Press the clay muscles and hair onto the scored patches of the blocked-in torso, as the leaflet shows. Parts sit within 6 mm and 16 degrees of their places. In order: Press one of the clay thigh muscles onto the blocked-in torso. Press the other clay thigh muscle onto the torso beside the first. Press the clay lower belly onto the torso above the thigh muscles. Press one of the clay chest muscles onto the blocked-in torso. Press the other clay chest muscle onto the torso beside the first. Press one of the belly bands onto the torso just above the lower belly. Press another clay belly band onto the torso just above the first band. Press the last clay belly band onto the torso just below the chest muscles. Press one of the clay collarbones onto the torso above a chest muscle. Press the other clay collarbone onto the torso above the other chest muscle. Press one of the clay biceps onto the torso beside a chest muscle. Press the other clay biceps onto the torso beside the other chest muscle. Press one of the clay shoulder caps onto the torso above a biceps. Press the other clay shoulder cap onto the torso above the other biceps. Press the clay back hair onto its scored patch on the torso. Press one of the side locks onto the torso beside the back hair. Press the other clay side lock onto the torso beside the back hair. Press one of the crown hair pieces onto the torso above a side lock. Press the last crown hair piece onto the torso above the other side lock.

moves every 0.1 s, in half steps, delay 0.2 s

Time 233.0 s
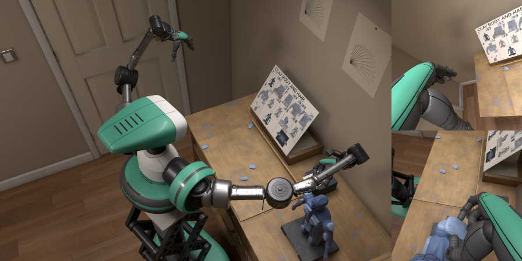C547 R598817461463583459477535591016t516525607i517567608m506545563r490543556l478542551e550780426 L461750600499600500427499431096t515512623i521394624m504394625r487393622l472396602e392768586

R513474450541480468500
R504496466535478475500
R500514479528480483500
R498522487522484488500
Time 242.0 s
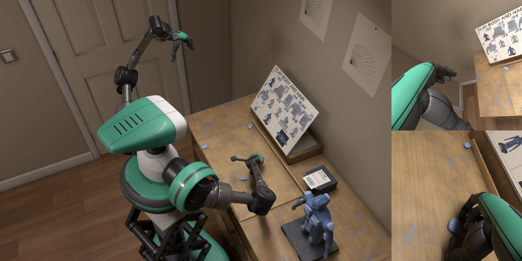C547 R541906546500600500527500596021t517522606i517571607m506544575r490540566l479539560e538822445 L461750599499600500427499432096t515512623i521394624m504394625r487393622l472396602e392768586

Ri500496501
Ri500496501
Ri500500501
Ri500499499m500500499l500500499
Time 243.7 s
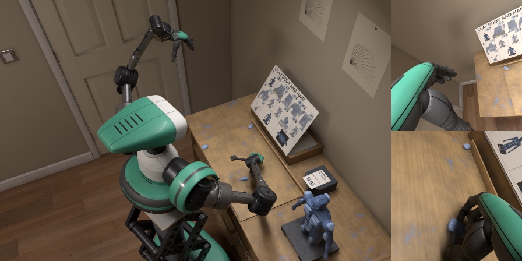C547 R540904546500600500527500596011t518528606i518565608m506544565r490541557l478541552e539822445 L461750600499600500427499431096t515512623i521394624m504394625r487393622l472396602e392768586

R518444476508512481500e509490457
R526440464510520474500e506494445
R528440456510526466500r499502499e501500448
R528442456504534459500
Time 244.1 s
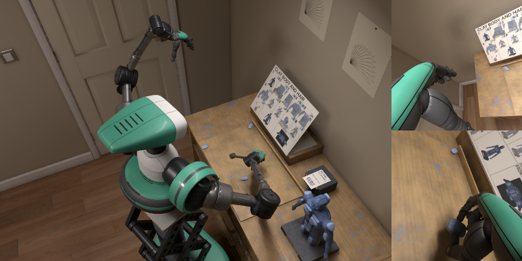C547 R543894542509600503532494595012t518528606i518565608m506545562r490542556l478542551e541819439 L461750600499600500427499432096t515512623i521394624m504394625r487393622l472396602e392768586

R525446459497540453500
R521452465491544453500
R518456468489548455500
R516458469486550458500
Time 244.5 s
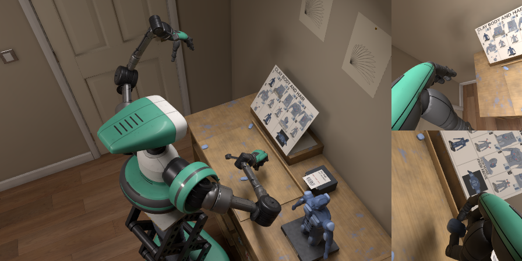C547 R550882533538593499550480584012t518528607i518565608m506545562r490543555l478542551e541819432 L461750599499600500427499431096t515512623i521394624m504394625r487393622l472396602e392768586

R516458467483552459500e484516566
R516454467483554459500e485510571
R516454467484552462500
R510458474486544471500e474520551
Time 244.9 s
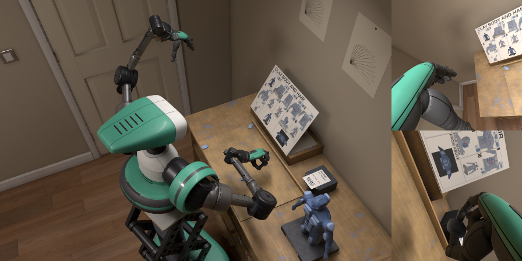C547 R555872526558577474569469565012t518528607i518565608m506545562r490543555l478542551e538823441 L461750599499600500427499432096t515512623i521394624m504394625r487393622l472396602e392768586

R508464481488536478500e443564523
R510470480489534482500e412594507
R514468469487538481500e394596512
R518452460482548478500e390576532
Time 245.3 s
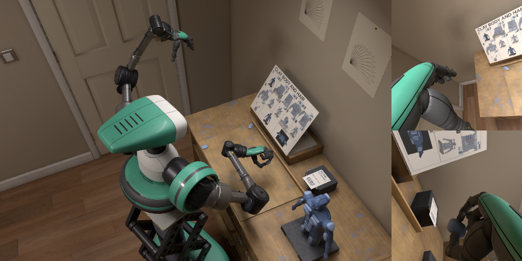C547 R557863520561563451579459546012t518528606i518565608m506545562r490543555l478542551e532829450 L461750600499600500427499432096t515512623i521394624m504394625r487393622l472396602e392768586

R521442450475554480500e398552548
R525436445467556486500e418526557
R531434440460554494500e446506553
R534436435451548502500e478494539
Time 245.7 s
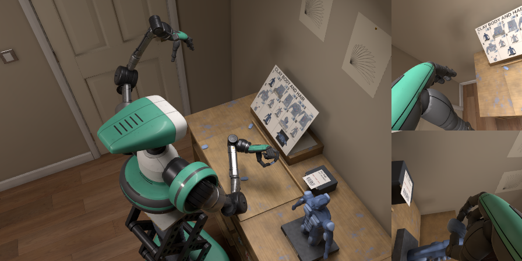C547 R561852511547548426585453523012t518528606i518565608m506545562r490543555l478542551e511845455 L461750599499600500427499431096t515512623i521394624m504394625r487393622l472396602e392768586

R540438429448538507500e498494514
R546442424446526513500e515498484
R550450417451508523500
R555454408463488533500
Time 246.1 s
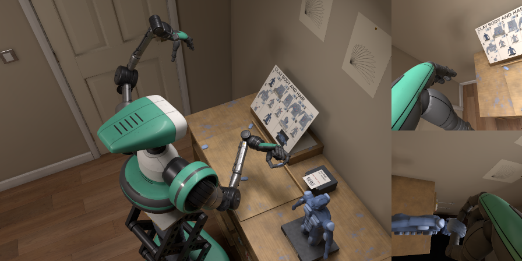C547 R568838496519520404591460510012t518528606i518565608m506545562r490543555l478542551e505845463 L461750600499600500427499432096t515512623i521394624m504394625r487393622l472396602e392768586

R557458402476474539500
R556464398483472537500e487526404
R553472399487476529500e484518416
R550482402489484522500
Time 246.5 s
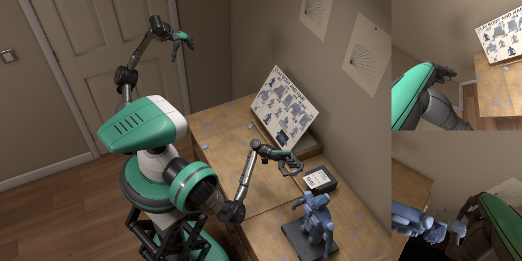C547 R580828477526501403596486526012t518528606i518565608m506545562r490543555l478542551e508848448 L461750600499600500427499432096t515512623i521394624m504394625r487393622l472396602e392768586

R542488415494490513500
R533494431498494508500
R520496454499496504500
R509498478
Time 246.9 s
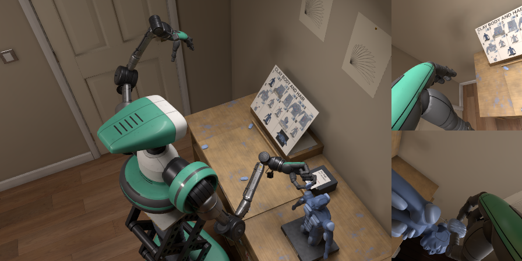C547 R590825458536500407593501536012t518528606i518565608m506545562r490543555l478542551e506851432 L461750599499600500427499431096t515512623i521394624m504394625r487393622l472396602e392768586

hold
hold
hold
R503498482502502499500
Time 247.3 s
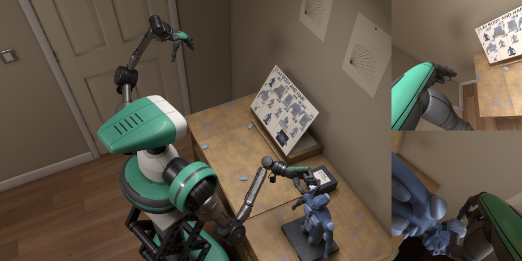C547 R592825454537500407593503537012t518528606i518565608m506545562r490543555l478542551e506850427 L461750599499600500427499431096t515512623i521394624m504394625r487393622l472396602e392768586

R508498465504502499500
R510498461504502499500
R509498471
R507498477
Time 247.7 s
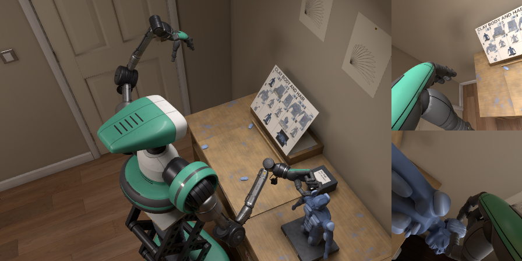C547 R593825450536501407593502536012t518528606i518565608m506545562r490543555l478542551e506850425 L461750600499600500427499432096t515512623i521394624m504394625r487393622l472396602e392768586

R508500481
R503500489i501493496
hold
R501500496
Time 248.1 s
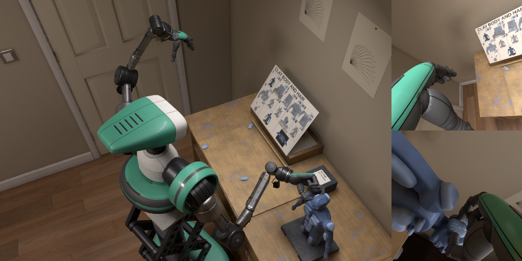C547 R594824445536502407593501536012t518528607i518565608m506545562r490543555l478542551e505850422 L461750600499600500427499431096t515512623i521394624m504394625r487393622l472396602e392768586

hold
hold
R504498495t499504499
hold
R504498493
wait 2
R501498496t500504498i501495498
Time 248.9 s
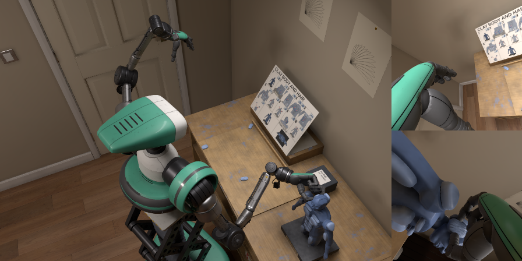C547 R594824445536502407593501536012t517528607i518565607m506545562r490543555l478542551e505850421 L461750600499600500427499431096t515512623i521394624m504394625r487393622l472396602e392768586

R500498500t500501500i500498500
Rt500499500i500501500
Rt500498500
Rt500497500i500502500
Rt499497500i499503500
Rt499496501i499504500
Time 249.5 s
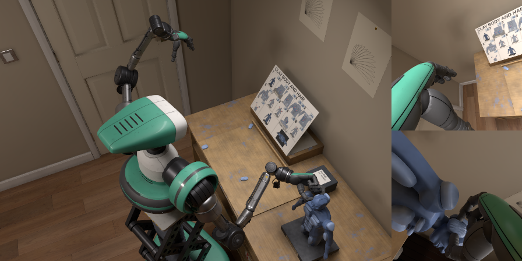C547 R594824445536502407593501536014t518527607i518566607m506545562r490543555l478542551e505850422 L461750599499600500427499432096t515512623i521394624m504394625r487393622l472396602e392768586

Rt499498500i500502500
hold
Rt500499500
Rt501500500
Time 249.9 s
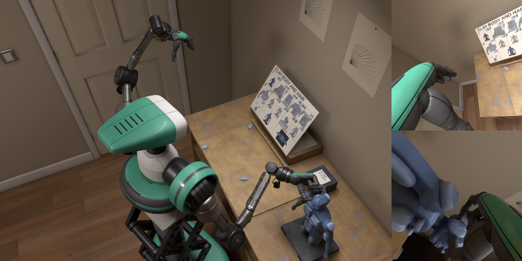C547 R595824445536502407593501536019t517523607i517569607m506545562r490543555l478542551e505850422 L461750600499600500427499432096t515512623i521394624m504394625r487393622l472396602e392768586

Rt501500500
Rt500501500
hold
R499500502m500499504r500498504l501498502
R498500508
R493500517m500499506r500499504l500499504
R488500528m500500506r500499504l500499503
R485502537t499497500i499503500m500500506r500499504
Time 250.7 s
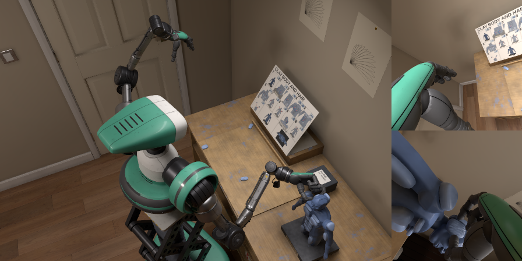C547 R594824446536502407593501536018t517524607i518569607m506544566r490541559l479540553e505850422 L461750599499600500427499431096t515512623i521394624m504394625r487393622l472396602e392768586

R481504549504498499500m500500504r500499505l500500502
R478506560509492498500t500498500m500500503r500500502l501500502
R473508567515484498500r500500502
R474512572523474499500l500500502
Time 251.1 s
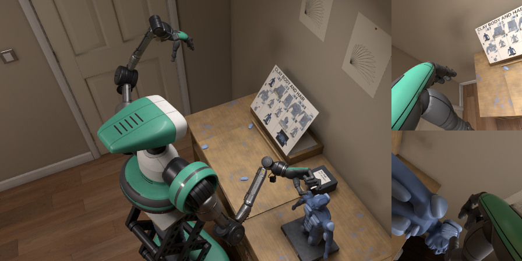C547 R591825455537503407593500537021t516521607i517572607m506544573r490540564l478540556e505851427 L461750599499600500427499431096t515512623i521394624m504394625r487393622l472396602e392768586

R471516581532466497500r500500501l500500502e477510508
R466522592536460498500r500500501e474510503
R461530601536458498500
R458538604534456500500
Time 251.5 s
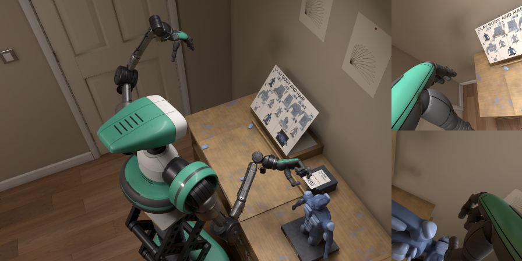C547 R586828471554519418584491554021t517521607i517572607m506544574r490540566l478540559e502853431 L461750600499600500427499431096t515512623i521394624m504394625r487393622l472396602e392768586

R454542603529458500500
R451546600525458501500
R448548597522458504500
R446550595519458508500
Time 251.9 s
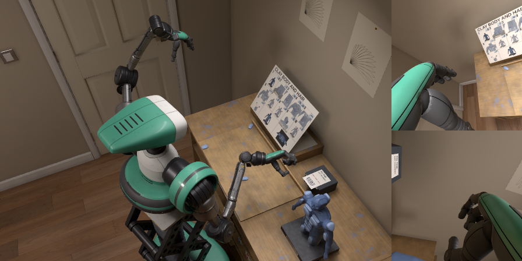C547 R577837493575535444565476572021t517521607i517572607m506544574r490540566l478540559e495855431 L461750600499600500427499431096t515512623i521394624m504394625r487393622l472396602e392768586

R443552591514458508500
R440554588511456512500e496500486
R435554585506454516500e503498484
R430550581502452521500e510496486
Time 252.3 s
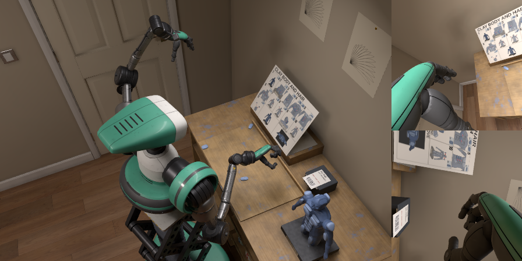C547 R566847514585544472543469585021t517521607i517572607m506544574r490540566l478540559e490856429 L461750599499600500427499431096t515512623i521394624m504394625r487393622l472396602e392768586

R423546575496448526500
R417540567489446528500
R409526558483446530500
R403512550476448532500
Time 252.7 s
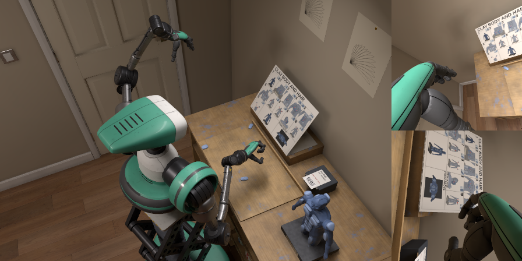C547 R550858531582558502516474595021t517521607i517572607m506544574r490540566l478540559e492855427 L461750599499600500427499432096t515512623i521394624m504394625r487393622l472396602e392768586

R396498542467456532500
R391486536462466528500
R393478535458486521500e523488603
R404478534459504513500e529474619
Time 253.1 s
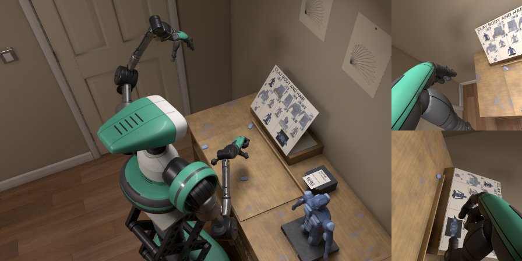C547 R529860542565575513488493599021t517521607i517572607m506544574r490540566l478540559e499853431 L461750599499600500427499431096t515512623i521394624m504394625r487393622l472396602e392768586

R428484532468518503500e520470613
R446492534478520497500e495476593
R458500535488514498500
R463502533
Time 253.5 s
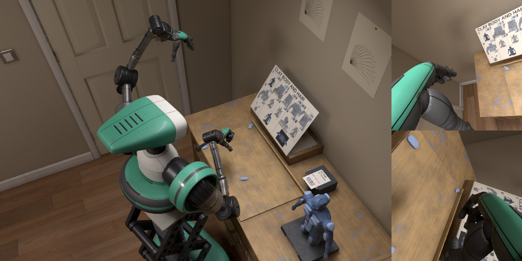C547 R511857548560580492491517598021t517521607i517572607m506544574r490540566l478540559e503849453 L461750600499600500427499431096t515512623i521394624m504394625r487393622l472396602e392768586

R477504520
R491500508502498501500
hold
R502500499
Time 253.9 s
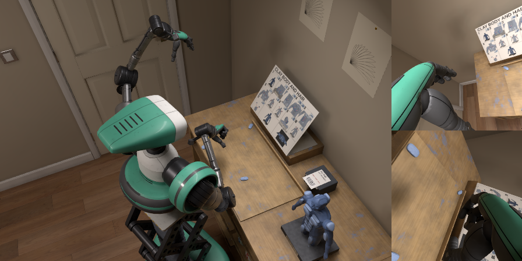C547 R504857553560579486496520598021t517521607i517572607m506544574r490540566l478540559e499847463 L461750600499600500427499431096t515512623i521394624m504394625r487393622l472396602e392768586

hold
hold
R500506500 L500504500
R500520500e496520501 L502518501e501518502
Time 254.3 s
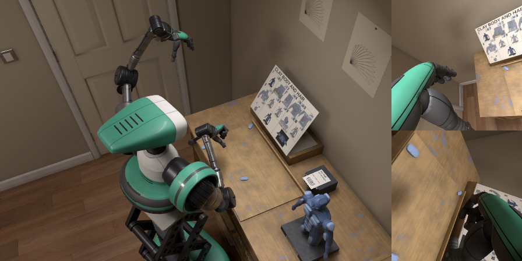C547 R505857553560579487495520598021t517521607i517572607m506544574r490540566l478540559e500847463 L461750599499600500427499431096t515512623i521394624m504394625r487393622l472396602e392768586

R500536500e493542502 L502536501e503536505
R500552500e493556502 L501552502e500550506
R502554501e496554501 L503554503e496548505
R500550500500500500500e498552501 L501552502e496544505
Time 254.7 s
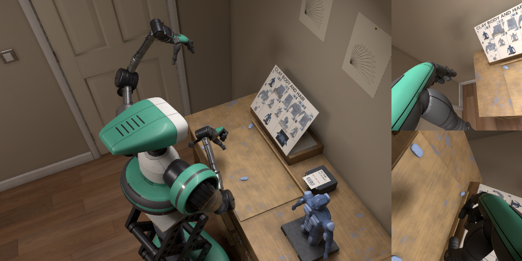C547 R504863553560579487495520598021t517521607i517572607m506544574r490540566l478540559e499851462 L461756600499600500427499431096t515512623i521394624m504394625r487393622l472396602e391772586

R499546498e497552503 L500546500499500502500e498544506
R498540499e498552506 L499540498e500542506
R500540500e498552506 L501540498e500542506
R502540501e498552508 L499540498e498542506
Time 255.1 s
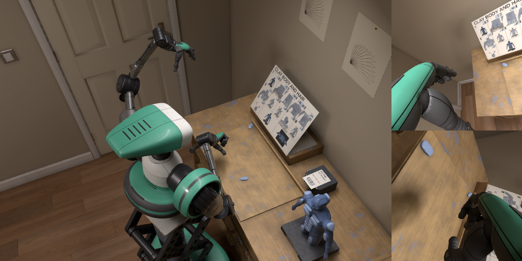C547 R505874553560579487495520598021t517521607i517572607m506544574r490540566l478540559e498862462 L462767600498600500427499431096t515512623i521394624m504394625r487393622l472396602e391782587

R500532500e497552510 L497532497501500498500e503540505
R500516500e495538511 L495516496e505526504
hold
hold
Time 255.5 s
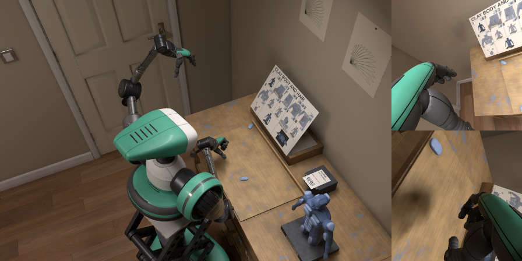C547 R505881553559579487494520598021t517521607i517572607m506544574r490540566l478540559e498873463 L461774600499600500427499431096t515512623i521394624m504394625r487393622l472396602e391790589

hold
hold
hold
R480512517506494502500e503500497
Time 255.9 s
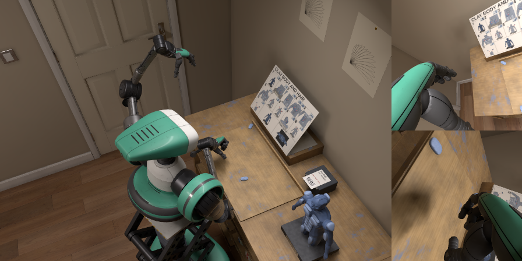C547 R505881553560579487495520598021t517521607i517572607m506544574r490540566l478540559e497875464 L461774599499600500427499431096t515512623i521394624m504394625r487393622l472396602e391791589

R459524533514486502500e514498496 L500500500
R435538543525480501500e509504484
R422546550530476503500e496510478
R419544567531472509500e488508490
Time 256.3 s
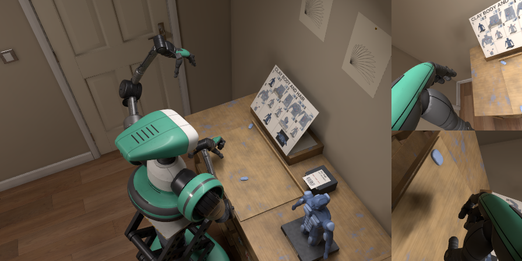C547 R499884558560580496489513598021t517521607i517572607m506544574r490540566l478540559e498875464 L461774600499600500427499431096t515512623i521394624m504394625r487393622l472396602e391791589

R429536583524468516500e497496516
R444528590505468525500e521472554
R458522585485472529500e539448585
R470524566479480529500e536446580
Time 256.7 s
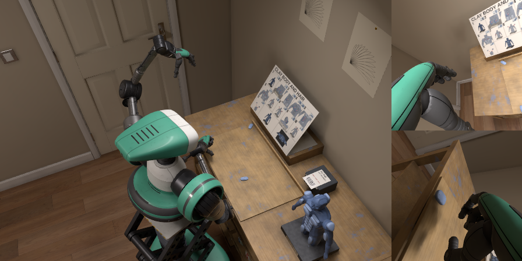C547 R483893573552583521469494595021t517521607i517572607m506544574r490540566l478540559e497876464 L461774599499600500427499431096t515512623i521394624m504394625r487393622l472396602e391791589

R478528544484488524500e524458553
R487520521491494516500
R494504507498496508500
hold
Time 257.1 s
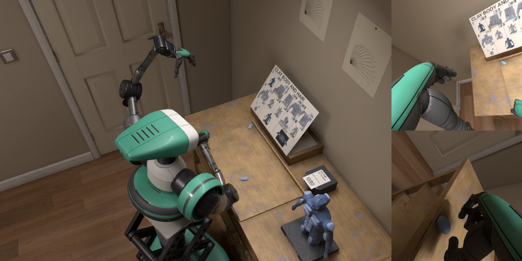C547 R477898585534593515459500591021t517521607i517572607m506544574r490540566l478540559e503866478 L461774600499600500427499431096t515512623i521394624m504394625r487393622l472396602e391791589

hold
R500516500500504500500e508498500
R499530498500508500500e514494502
R499532498e514494502
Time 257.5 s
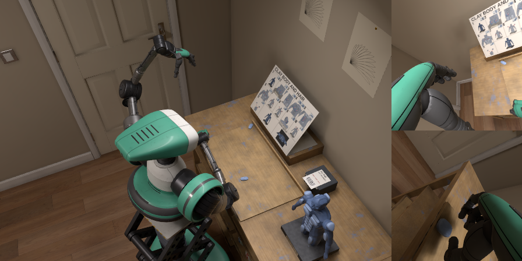C547 R476898585532593515458500591021t517521607i517572607m506544574r490540566l478540559e503865479 L461774599499600500427499431096t515512623i521394624m504394625r487393622l472396602e391791589

R499524498e510494501
R498520499e510494503
R500516500e510494503
R502510501e506496502
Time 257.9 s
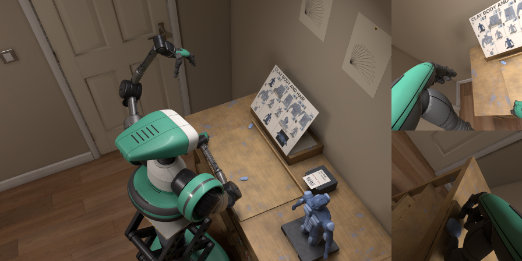C547 R476905585533593514461500592021t517521607i517572607m506544574r490540566l478540559e506864480 L461774600499600500427499431096t515512623i521394624m504394625r487393622l472396602e391791589

Ri500501501
hold
hold
R502504499t500505500i500496501e506496502
Re509492505
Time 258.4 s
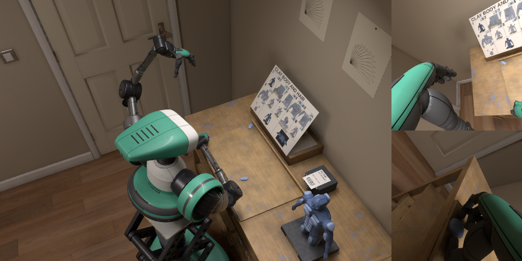C547 R476905585533593515461499592021t517521606i517572607m506544574r490540566l478540559e507863480 L461774599499600500427499431096t515512623i521394624m504394625r487393622l472396602e391791589

hold
Rt501502500i501496501
Ri501496501
Rt500501500i500496501
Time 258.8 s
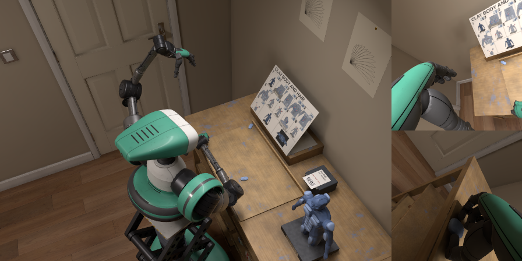C547 R476905585533593515461499592015t517526606i517569607m506544574r490540566l478540559e509862481 L461774600499600500427499431096t515512623i521394624m504394625r487393622l472396602e391791589

Rt500503500i500496500
Rt500501500i500500501
Rt500501499i500498499r500500499
Rt500502499i500497499m500500497r500500497l501500498
R501504498
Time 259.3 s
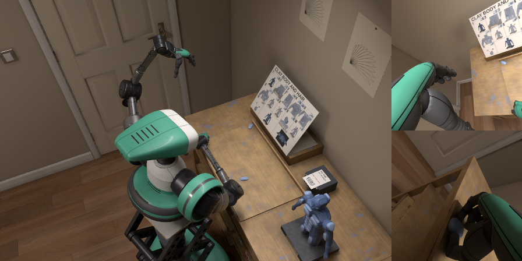C547 R476905585533593515461499592012t517528606i517566607m506544574r490540566l478540559e509862481 L461774599499600500427499431096t515512623i521394624m504394625r487393622l472396602e391791589

Rt500503499i500496499m500500497r500500497l501500497
Ri501495499m500500497r500500497
Rt501504499m500500497l500500498
R501502498t501505499i501494499m500500497r500500497l500500498
R501494498e507494504
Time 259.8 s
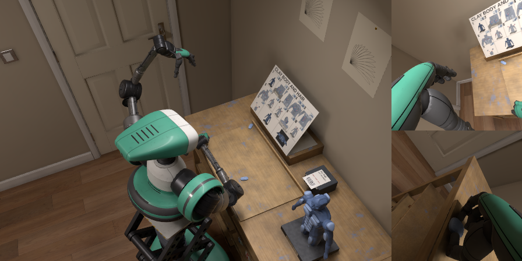C547 R476905585533593515461499592012t517528606i518566607m506544570r490540562l479540556e509862481 L461774599499600500427499431096t515512623i521394624m504394625r487393622l472396602e391791589

R501486498t501506498i501493498m500500497r500501497l500501498e515488507
R503472497t500505498i501494498m500500497l500501498e522482509
R511462493499500502500t500503499i501496499m500500497r500501498e519490499
R527454479499500504500m500501499r500502499
